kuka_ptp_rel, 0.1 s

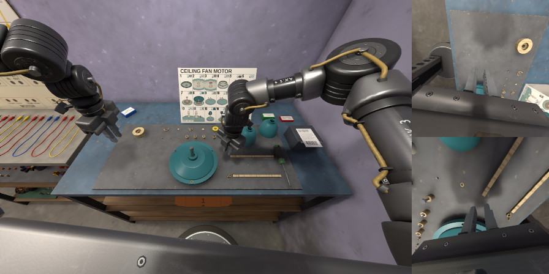R joints 103 6 -116 100 -64 9 44, 489 -57 69, 0 1 -100, -65 -76 0, 18. L joints 132 54 -124 128 -76 19 65, 413 364 208, 1 0 -100, 100 -8 1, 15. Torso joints 696. Base. Head 6 50. Camera 127 7 587, 64 6 -77, 10 -100 0

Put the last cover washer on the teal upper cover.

R: PTP_REL {A1 -0.82, A2 -0.52, A3 -0.75, A4 -4.20, A5 0.06, A6 0.90, A7 -0.02}
